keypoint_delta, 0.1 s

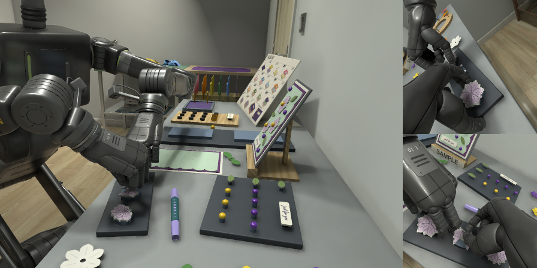R -132 280 511, -2 94 34, 100 -1 9, 0, tips 16 43 121, 16 56 123, 7 43 71, -10 40 63, -21 40 57. L -136 301 596, -1 100 -6, 13 6 99, 67, tips 15 -6 125, 23 -87 125, 6 -88 125, -10 -40 66, -22 -39 59. Base. Camera 325, 1 32 95, 100 -3 0

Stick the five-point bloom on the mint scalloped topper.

R500507501498500501498501501t500499500i500501501m500500500r500500500l500500500 L501507498500498510500501501t500499500i501501500m499495502r500500500l500500500 B500500500
